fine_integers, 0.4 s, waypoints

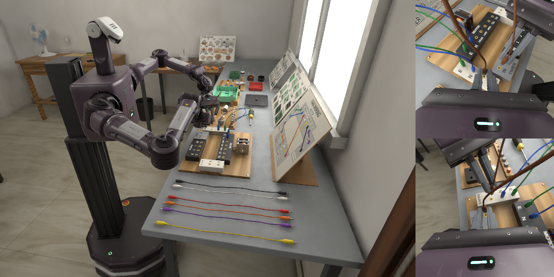R 463 64 94, 27 65 -71, 92 -38 0, 10. L 506 123 94, 13 -70 -71, -98 -18 0, 10. Base. Camera 415 -1039 657, 5 86 -50, 100 -7 -1
46305,6442,9425,-21336,-14317,-8832,984,50570,12279,9446,19352,-16134,8036,983,0,0,0

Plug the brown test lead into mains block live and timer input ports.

46354,6393,7451,-21331,-14306,-8846,0,50581,12224,7494,19352,-16139,8074,0,26,-11,-1
